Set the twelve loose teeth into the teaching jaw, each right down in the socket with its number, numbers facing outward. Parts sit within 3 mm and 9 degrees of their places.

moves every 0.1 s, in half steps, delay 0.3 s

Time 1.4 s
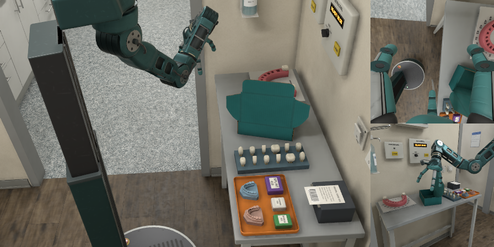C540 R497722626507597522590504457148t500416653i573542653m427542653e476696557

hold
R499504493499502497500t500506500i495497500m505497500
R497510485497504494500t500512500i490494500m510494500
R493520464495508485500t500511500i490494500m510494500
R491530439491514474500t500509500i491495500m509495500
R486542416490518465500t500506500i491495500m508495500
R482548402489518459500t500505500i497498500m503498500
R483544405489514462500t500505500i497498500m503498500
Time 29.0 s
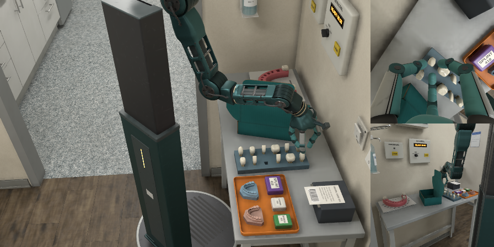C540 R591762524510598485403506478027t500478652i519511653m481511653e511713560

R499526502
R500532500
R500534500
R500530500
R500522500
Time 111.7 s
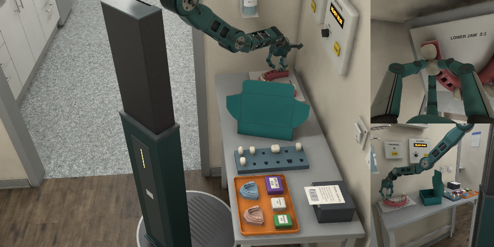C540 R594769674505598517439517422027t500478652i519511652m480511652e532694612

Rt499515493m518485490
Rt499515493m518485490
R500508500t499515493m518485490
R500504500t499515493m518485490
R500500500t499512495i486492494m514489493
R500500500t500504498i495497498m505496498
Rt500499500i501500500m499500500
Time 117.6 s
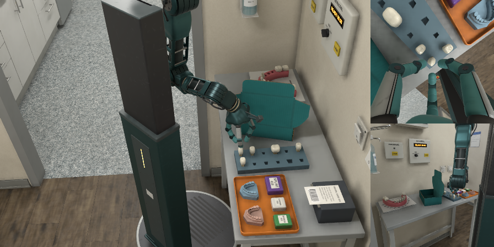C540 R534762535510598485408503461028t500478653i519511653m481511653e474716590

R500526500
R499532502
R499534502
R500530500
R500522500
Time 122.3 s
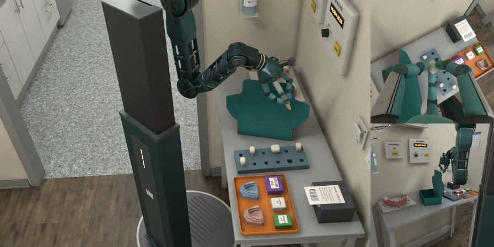C540 R577712540553579468424527441015t500485652i514508652m486508652e494718569

R548484609505486489500i480490488
R528514621509484499500i480490488
R513534623508482507500i480490488
R500548623508482515500i480490488
R494554617507482519500i480490488
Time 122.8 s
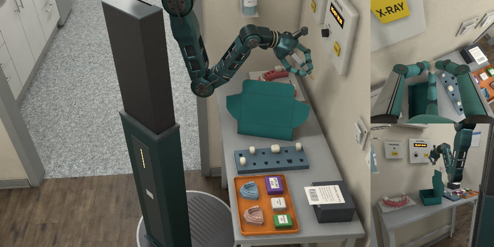C540 R595699562568569474436539434015t500485652i514508652m486508652e502717572

R490558616504480520500i480490488
R486560615504480520500i480490488
R484562614504482522500i480490488
R480564613501482523500i480490488
R478564614501482523500i480490488
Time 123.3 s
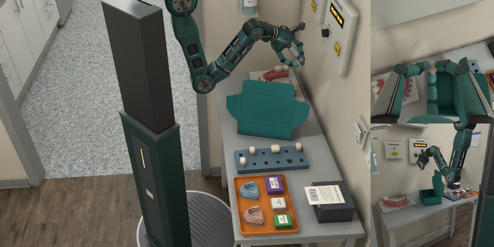C540 R594713594560579488442533426015t500485652i514508652m486508652e501717578

R478564614499484525500i480490488
R476564614499486525500i480490488
R474564611497488524500i480490488
R472562611497488524500i480490488
R472560613494488525500i480490488
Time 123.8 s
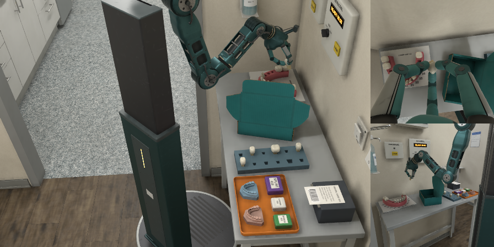C540 R588730624543590496448521417015t500485652i514508652m486508652e505715586

R472558606495490524500i480490488
R473552596494492519500i480491488
R474542580495494515500i480491488
R479532563497496510500i480491488
R485522542500496506500i480491488m521489486
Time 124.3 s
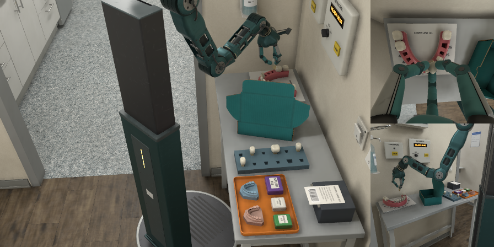C540 R581747653523597494453505412015t500485652i514508652m486508652e513709600

R490512524501498504500i480491488m521489486
R495504511i480491488m521489487
Ri480491488m521489487
Ri480491488m521489487
Ri479491488m521489487
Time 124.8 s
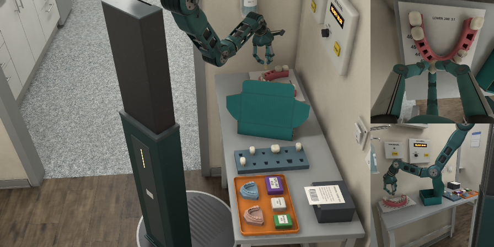C540 R576753666515598492455499411015t500485652i514508652m486508652e515706607

R501502498i479491488m521489487
R502508499500498500500i479491488m521489487
R502514499i479491488m521489487
R502522499501498498500i479491488m521489487
R500528500501498498500i479491488m521489487
R500530500i479491488m521489487
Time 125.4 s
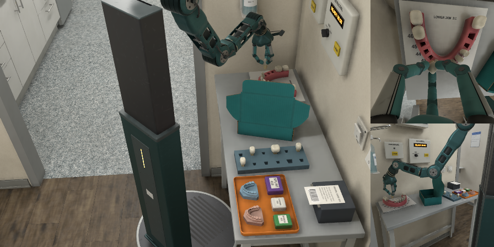C540 R576755666516598492456500410015t500485652i514508652m486508652e515706606

R500526500i479491488m521489487
R500522500i479491488m521489487
R500516500i479491488m521489487
R500514500i479491488m521489487
R500514500i479491488m521489487
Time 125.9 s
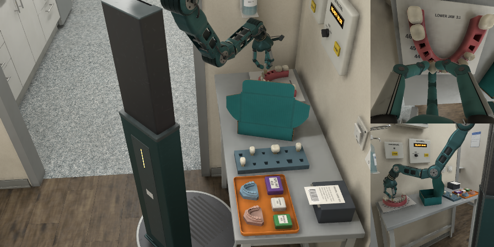C540 R576762666516598492457500410015t500485652i514508652m486508652e515706606

R500516500i479491488m521489487
R500518500i479491488m521490487
R501524498i479491488m521490487
R501526498i479491488m521490487
R501526498i479491488m521490487
